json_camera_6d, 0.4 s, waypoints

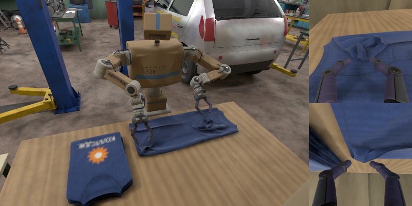R -62 211 952, 16 98 -9, 96 -14 22, 45, tips 0 -31 146, 0 31 147. L 351 60 1175, 22 91 -35, -96 14 -22, 45, tips 0 31 146, 0 -31 147. Base. Camera 1574, 2 -81 -59
{"right": {"position": [-0.062, 0.211, 0.952], "rotation": [-0.208, 0.126, 0.970, 0.965, -0.136, 0.225], "gripper": 0.045, "thumb": [0.000, -0.031, 0.146], "index": [0.000, 0.031, 0.147]}, "left": {"position": [0.351, 0.060, 1.175], "rotation": [0.152, -0.389, -0.909, -0.965, 0.143, -0.222], "gripper": 0.045, "thumb": [0.000, 0.031, 0.146], "index": [0.000, -0.031, 0.147]}, "base": [0.000, 0.000, 0.000]}

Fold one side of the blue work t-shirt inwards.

{"right": {"position": [-0.062, 0.211, 0.953], "rotation": [-0.208, 0.127, 0.970, 0.965, -0.135, 0.225], "gripper": 0.046, "thumb": [0.000, -0.032, 0.146], "index": [0.000, 0.031, 0.147]}, "left": {"position": [0.351, 0.059, 1.172], "rotation": [0.152, -0.395, -0.906, -0.965, 0.139, -0.222], "gripper": 0.045, "thumb": [0.000, 0.031, 0.146], "index": [0.000, -0.030, 0.146]}, "base": [0.000, 0.000, 0.000]}
